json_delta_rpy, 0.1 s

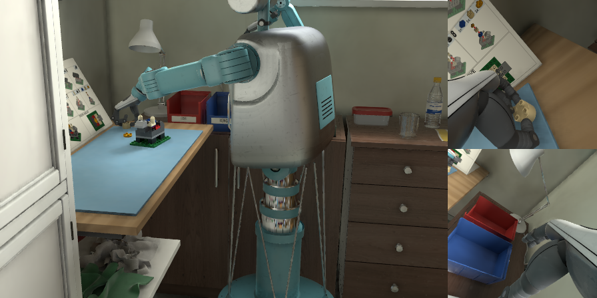R 300 -468 284, 0 0 -100, 100 0 0, 96, tips 15 -12 123, 21 106 124, 4 106 125. L 638 8 11, 0 0 -100, -93 -38 0, 15, tips 17 -25 106, 18 -67 107, 6 -44 71. Base. Camera -590 1696 557, 41 -86 -29, -90 -43 0

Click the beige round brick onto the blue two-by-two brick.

{"left": {"position": {"x": -0.1, "y": 0.0, "z": 3.5}, "grip": 0.00, "thumb": {"thumb_x": 0.0, "thumb_y": -1.3, "thumb_z": 0.2}, "index": {"index_x": -0.3, "index_y": 1.0, "index_z": 0.1}, "middle": {"middle_x": 0.0, "middle_y": 0.0, "middle_z": -0.9}}}
